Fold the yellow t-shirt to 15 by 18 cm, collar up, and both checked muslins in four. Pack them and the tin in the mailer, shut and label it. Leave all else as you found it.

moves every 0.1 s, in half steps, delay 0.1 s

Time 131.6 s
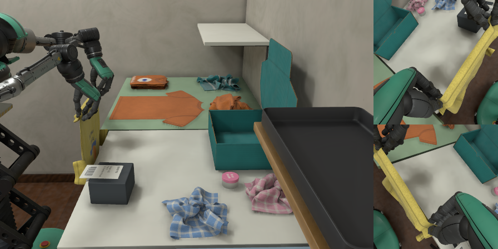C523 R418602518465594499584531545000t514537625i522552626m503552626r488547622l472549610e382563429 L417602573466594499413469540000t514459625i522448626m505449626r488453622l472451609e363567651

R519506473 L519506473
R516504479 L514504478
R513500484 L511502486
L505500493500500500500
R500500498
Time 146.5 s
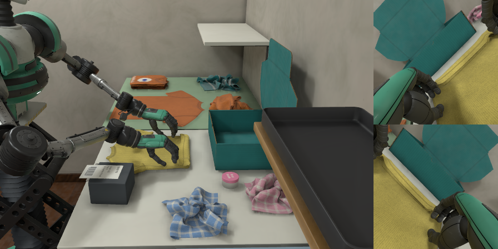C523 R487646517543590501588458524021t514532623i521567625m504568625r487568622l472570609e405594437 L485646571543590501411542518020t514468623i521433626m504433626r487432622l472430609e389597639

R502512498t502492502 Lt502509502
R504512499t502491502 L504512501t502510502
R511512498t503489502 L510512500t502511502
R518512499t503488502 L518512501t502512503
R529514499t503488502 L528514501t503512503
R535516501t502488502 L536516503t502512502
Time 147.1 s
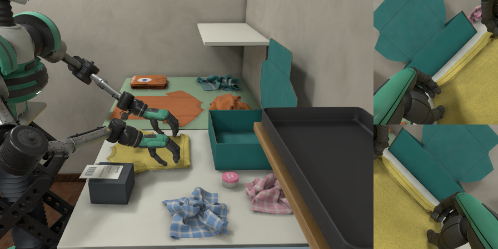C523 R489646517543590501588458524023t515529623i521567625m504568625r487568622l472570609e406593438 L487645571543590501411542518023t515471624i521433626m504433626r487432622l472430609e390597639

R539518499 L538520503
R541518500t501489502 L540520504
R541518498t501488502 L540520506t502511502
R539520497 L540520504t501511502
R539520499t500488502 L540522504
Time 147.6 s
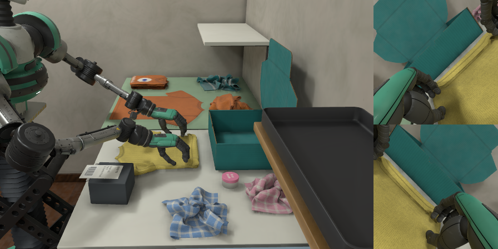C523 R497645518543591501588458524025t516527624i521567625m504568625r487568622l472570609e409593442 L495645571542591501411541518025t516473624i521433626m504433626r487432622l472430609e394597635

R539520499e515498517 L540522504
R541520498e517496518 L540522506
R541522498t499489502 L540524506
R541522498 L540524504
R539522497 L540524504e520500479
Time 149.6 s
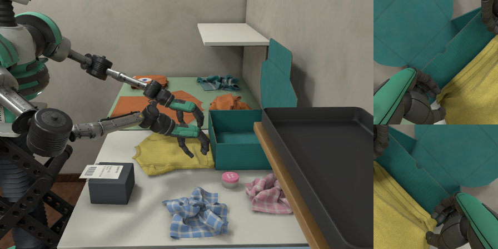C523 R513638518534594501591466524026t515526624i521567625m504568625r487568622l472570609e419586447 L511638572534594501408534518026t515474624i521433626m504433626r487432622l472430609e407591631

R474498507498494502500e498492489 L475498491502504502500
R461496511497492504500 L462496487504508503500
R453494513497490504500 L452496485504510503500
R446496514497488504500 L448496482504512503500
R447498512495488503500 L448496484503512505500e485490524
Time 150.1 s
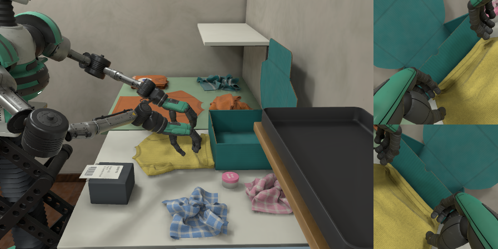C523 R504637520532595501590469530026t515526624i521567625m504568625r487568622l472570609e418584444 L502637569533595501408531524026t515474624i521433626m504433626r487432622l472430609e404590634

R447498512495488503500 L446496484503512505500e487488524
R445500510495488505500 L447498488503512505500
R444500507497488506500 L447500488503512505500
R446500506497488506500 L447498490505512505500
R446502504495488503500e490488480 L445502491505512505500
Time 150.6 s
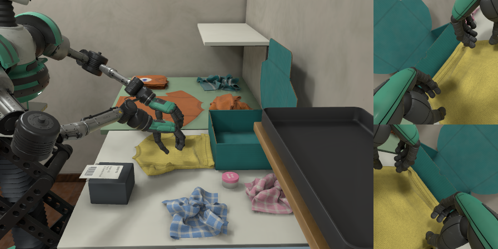C523 R490636523529596501587473541026t515526624i521567625m504568625r487568622l472570609e414584439 L489636565529596501410527535026t515474624i521433626m504433626r487432622l472430609e400588639

R446506504495488503500 L446506494503514505500
R449514502495488503500 L448514494503514505500
R453524501497488504500 L454524497504512503500
R465532499497490504500 L466534498502508502500
R480536500 L480536498500506502500
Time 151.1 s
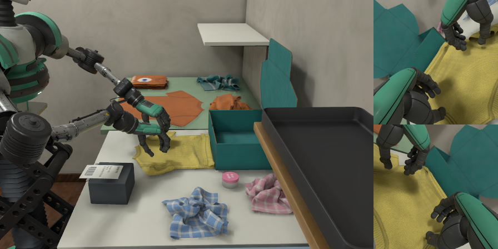C523 R476640524527596501583477551026t515526624i521567625m504568625r487568622l472570609e410583434 L475640564527596501414523545026t515474624i521433626m504433626r487432622l472430609e395587644

R490534500500496502500 L490532500
R496526499500498500500 L496524499
L498514500
hold
L500504500502500500500
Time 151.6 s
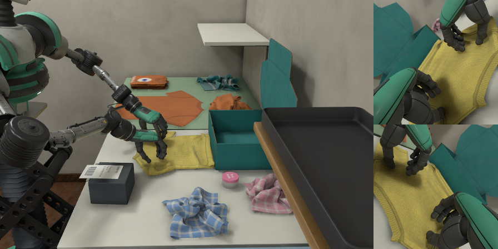C523 R474646524526597501582478553025t515528624i521567625m504568625r487568622l472570609e409585434 L473646563526597500415523547025t514473624i521433626m504433626r487432622l472430609e393589644

R502504500t500498501 L502504500t501501501
Rt500497501 Lt502502501
R500504500 L500504502
R494504499t501497501 L494504501
R486504499 L488504500
R476504497t501496501 L478504500t502504501
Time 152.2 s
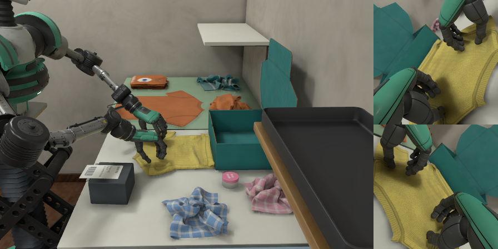C523 R474646524526597501582478553025t514528624i521567625m504568625r487568622l472570609e409586434 L473646563526597501415522547024t514472624i521433626m504433626r487432622l472430609e393589644

R470504498t501495501 L469502500
R466504498t501494501 L465504499t502505501e486494511
R466504498t502494501 L465504499t502505501
R466504498t502493501 L467504500t502506501
R465504499 L467504500
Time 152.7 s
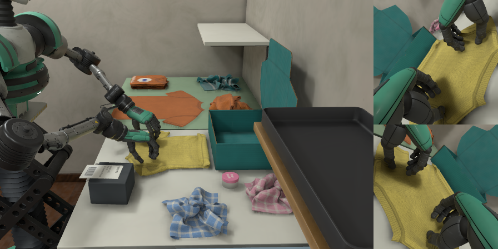C523 R468646523526597501582477553024t514528624i521567625m504568625r487568622l472570609e405586431 L466646563526597501415522547024t515472624i521433626m504433626r487432622l472430609e390588646

R465504499 L465504501t502506501
R466504498t502494501e492498490 L465504499
R466506498 L465504499t502506501
R466506498 L465504499t501506501
R466506498 L465504499
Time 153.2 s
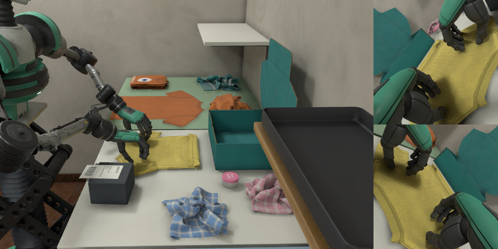C523 R458646523526596501582477553026t515527624i521567625m504568625r487568622l472570609e403586429 L457646563526597501415522547025t515473624i521433626m504433626r487432622l472430609e385588648

R466506498t502494501 L465506499
R468506498 L469506502
R470506498 L471504501
R476506497 L478504500
R484506499 L484506501
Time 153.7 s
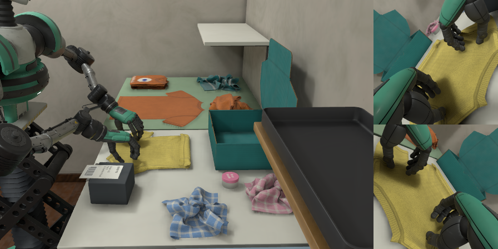C523 R450646523526597501582477553026t515527624i521567625m504568625r487568622l472570609e399587427 L449646562526597501415522548026t515474625i521433626m504433626r487432622l472430609e382587650

hold
R496506499t503494501 L496506501
hold
hold
R500492498500502502500t501499501i500497500m500498500r500497500l500497500 L501492504500498502500t501500501i500504500m500504500r500503500l500503500
R505478495502504502500t500503500i500495500m500496500r500495500l500495500 L505478507498496502500t500496500i500505500m500505500r500506500l500505500
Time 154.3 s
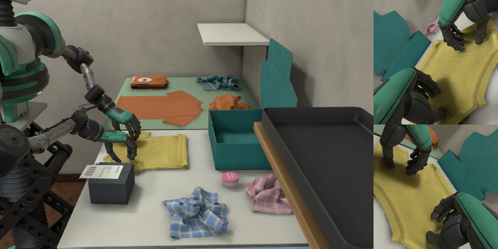C523 R448646523526597501582477553026t515527624i521567625m504568625r487568622l472570609e399588427 L447646562526597501415522548026t515474624i521433626m504433626r487432622l472430609e381587651

R517466495502506502500t499505500i500495500m500496500r500495500l500495500 L519466508498492502500t500493500r500505500l500505500
R528462493503510505500t499503499i500499500m500501500r500495500l500496500 L529460508497490504500t500489498i500505499m500503499r500507500l500508500
R544468496503512505500t500509498i500496499m500499500r500495500l500495500 L544470506497488506500t500497500i500501500m500501500r500501500l500501500e528492493
R553482498503514505500t500502500i500499500m500498500r500499500l500499500 L552484504497488506500
R561492502502512502500t500505499i500496499m500498500r500501500l500501500e529494520 L558492503497488504500
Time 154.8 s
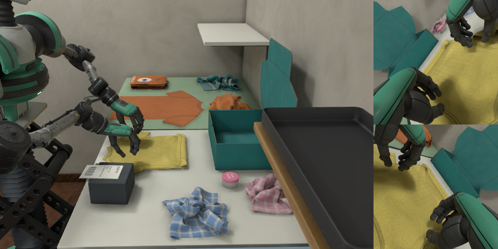C523 R453639521523597501586479547019t515530624i521563625m504565625r487561622l472564609e401585427 L452639564523597501411521541012t516466624i521439625m504438625r487440622l472438609e384585651

R560496503502510502500t501512496i500493498m500496499 L560494503498488502500l500499500
R558494503502510502500t500501500i500499500m500499500 L560494503498490502500
R559494501502510502500t500496501i500503501 L558496503497490504500
R559496501504510503500 L558496503498490502500
R559498501504510503500 L558498503500490502500
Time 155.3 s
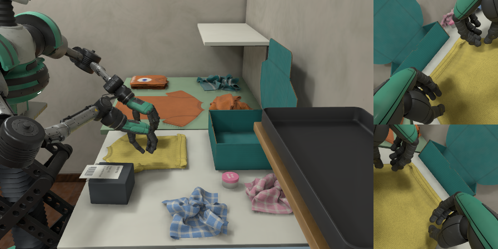C523 R469637522520598500591481538009t515537623i521559625m504562625r487562622l472565609e408585432 L468637565520598500407519531015t515468625i521438626m504438626r487438622l472435609e391587646

R559498499501512504500 L558498505499490504500
R558500497501512504500 L558500507497488504500
R553510490501512504500e519496518 L554512515497488504500
R544524484501510504500 L543524519499490506500
R529534487501506504500 L530534516499492504500e512502490
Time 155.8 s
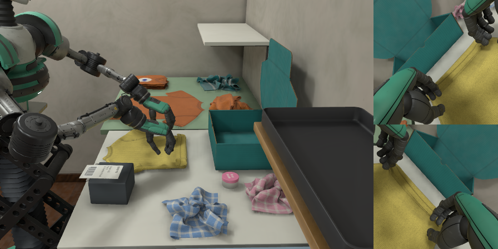C523 R484638521516599500595485528014t515532624i521562625m504562625r487562622l472565609e413585438 L483638567516599501404515521015t515468625i521438626m504438626r487438622l472435609e399589639

R516540491501504504500 L514538511499494504500e505504493
R505534497 L503536505
R500526498 L500526500
R498514500 L498514500
hold
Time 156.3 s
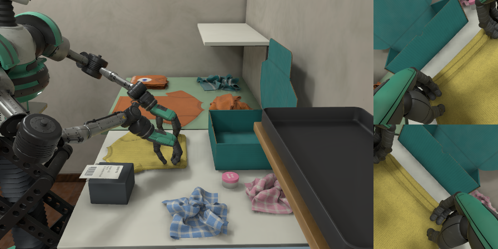C523 R488647519513599500596487525014t515532624i521562625m504562625r487562622l472565609e414587441 L487646569513599501402512517015t515468625i521438626m504438626r487438622l472435609e400591637

Rt500499501 Lt500501500
Rt500498501
Rt500494501i500504500m500504500r500504500l500503500 Lt501504500i500498500m500498500r500498500l500499500
R504504499500502502500t500487501i500509500m500509500r500509500l500509500 L504504501500500502500t501510500i500493500m500493500r500493500l500493500
R508504502499502504500t500479500i500514500m500514500r500510500l500512500 L508504500499500504500t501518500i500487500m500488500r500490500l500489500
R508504502499500506500t500471499i500517500m500516500r500516500l500517500 L508504500499500504500t501526499i500483500m500485500r500485500l500487500
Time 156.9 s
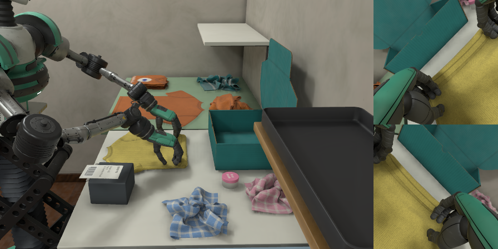C523 R489647519512599500596488524023t515529624i521567625m504568625r487568622l472570609e414587441 L487647569512599501402512517020t515470624i521435626m504434626r487434622l472432609e400591637

R506504501t501466498i500518500m500518500r500514501l500518499 L506504499499500504500t501531498i500482500m500484500r500487500l500482500
R506506501499500504500t501464496i500518500m500518500r500516501l501515498 L506506499501500504500t501534497i500482500m500482500r500484500l500482499
R506506501501500504500t501465494i500518500m500518500r500519500l501513497 L506506499501500504500t501535495i500482499m500481499r500482500l500483496
R506506501501500504500t501471491i500515500m500518500r500518499l500512495 L506506499499500504500t501532493i500482499m500481499r500478500l501488495
R508502500500500502500t501480491i500511499m500514500r500517499l500510496 L506504499t501524491m500483499r500481499l500487494
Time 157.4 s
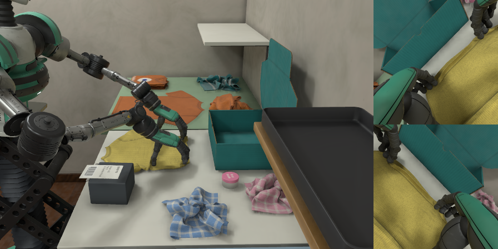C523 R490647519508600500597492524091t516487621i521592626m504592625r487589623l473592608e416586443 L489647569509600501402508517083t516508622i521409626m504410626r487413622l472408608e403591635

R506500501t500490494i500507499r500511499l499508496 L506500499500500502500t500513494m500489500r500488499
R506498503500500502500t499509504i500504499 L506498499t499505497i500496499
R507498503t498517509 L506498499t498488506r500498500
R508498502t499517509 L506500499500502502500t499483508
R508498502 L508500500t499484507
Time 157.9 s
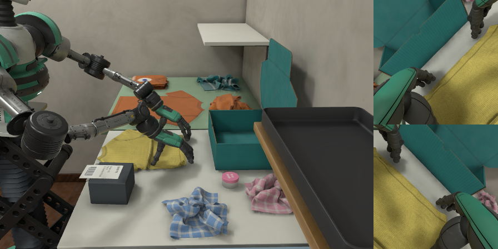C523 R492647520506600500597494524096t516477618i521606624m504606625r487607621l472604602e417586445 L490647569507600500402507517096t516528616i521395624m504393625r487394621l472397603e404591634

R508498502500500502500t500506502 L508500500
R506500501 L506500499t500494502
R506502501t500503501 L507500497500500500500t500495502
R508502502 L509502498t500495502
R508500502 L508502500
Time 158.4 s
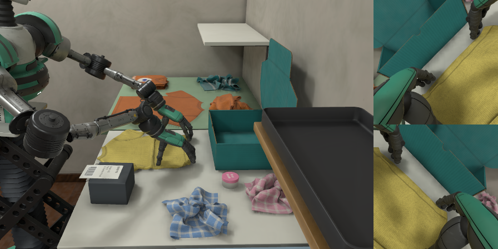C523 R494647520505600500597495524096t515487623i521606624m504606625r487607621l472604602e418586446 L492647568505600500402505518096t515513623i521394624m504393625r487393622l472396603e405590633

R508500502500500502500 L508502500500500500500t500496501
R508500502 L508502500t500496501
R508500502 L506502499500500500500
R508500502 L506502499
R507500503 L506502499500500500500
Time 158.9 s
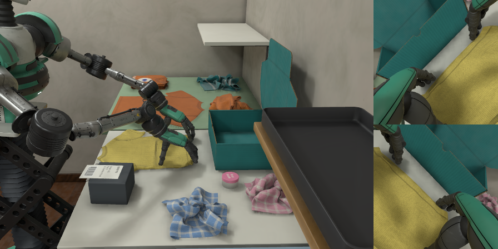C523 R496647520504600500597496524096t515488623i521606624m504606625r487607621l472604602e419586447 L494647568504600500402504518096t515511623i521394624m504393625r487393622l472396603e407590631

R507500503 L509502498
R507500503 L509502498500500500500
R508500502 L508500500
R506500501 L508500500
R506500501 L508500500t501497501
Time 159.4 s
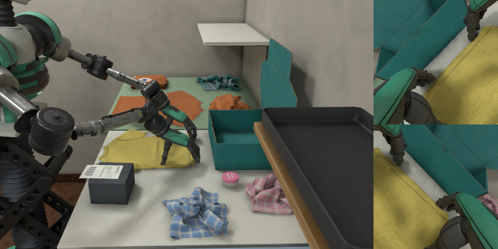C523 R498647521504600500597496524096t515488623i521606624m504606625r487607621l472604602e420586449 L496647568503600500402503518096t515511623i521394624m504393625r487393622l472396603e408590630

R508500502502500502500t499500500 L506502499500500500500
R508500502 L506502499
R504500501500500500500 Lt501498500
hold
R500500500t501500500
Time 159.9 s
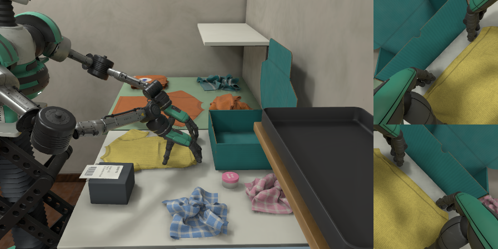C523 R499647521503600500597497524096t514488623i521606624m504606625r487607621l472604602e420586450 L498647568503600500402503518096t515510623i521394624m504393625r487393622l472396603e409590629

hold
hold
Lt500498500
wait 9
R500496500t500503501m500499500r500499500 L500498500t500497502i500501501m500501500r500501500l500501501
R498482502500498500500t500511502i500494501m500494500r500493500l500496502 L498482502500502500500t500487502i500511501m500506500r500506500l500505503
R496464501500496502500t500516501i500489501m500488500r500488500l501492504e506478489 L493464505500506502500t500483501i500516501m500512500r500512500l500509505
